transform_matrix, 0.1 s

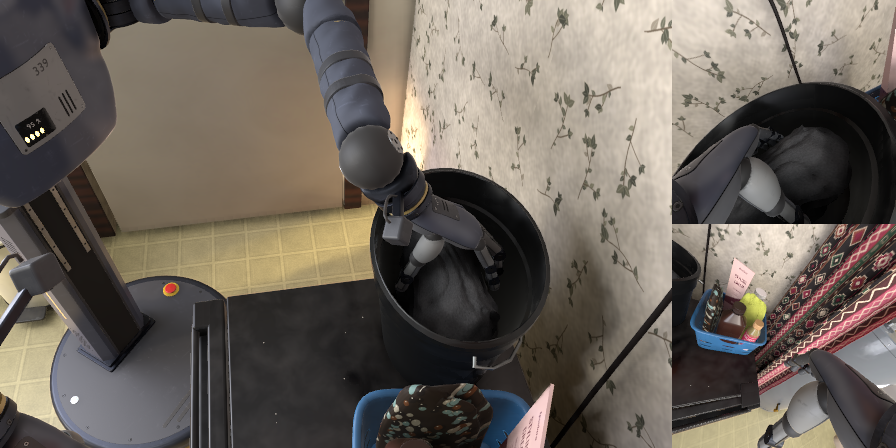R 601 -345 304, 0 0 -100, 100 0 0, 96, tips 15 -12 123, 21 106 124, 4 106 125, -13 107 122, -28 104 102. L 728 86 153, 12 -17 -98, -84 -54 -1, 96, tips 14 15 122, 21 -108 123, 4 -108 124, -13 -108 120, -28 -103 103. Camera 812 -349 815, -31 53 -79, 87 50 -1
right matrix: -0.001 1.000 0.000 0.601 1.000 0.001 0.000 -0.345 0.000 0.000 -1.000 0.304; gripper: 0.096; thumb: 0.015 -0.012 0.123; index: 0.021 0.106 0.124; middle: 0.004 0.106 0.125; ring: -0.013 0.107 0.122; little: -0.028 0.104 0.102
left matrix: 0.528 -0.841 0.119 0.728 -0.822 -0.541 -0.174 0.086 0.211 -0.006 -0.977 0.153; gripper: 0.096; thumb: 0.014 0.015 0.122; index: 0.021 -0.108 0.123; middle: 0.004 -0.108 0.124; ring: -0.013 -0.108 0.120; little: -0.028 -0.103 0.103

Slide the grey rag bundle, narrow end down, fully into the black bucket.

right matrix: -0.001 1.000 0.000 0.603 1.000 0.001 0.000 -0.345 0.000 0.000 -1.000 0.304
left matrix: 0.529 -0.841 0.115 0.728 -0.822 -0.541 -0.176 0.086 0.210 -0.001 -0.978 0.148; thumb: 0.024 0.027 0.115; index: 0.020 -0.121 0.117; middle: 0.004 -0.120 0.119; ring: -0.013 -0.120 0.115; little: -0.026 -0.116 0.093
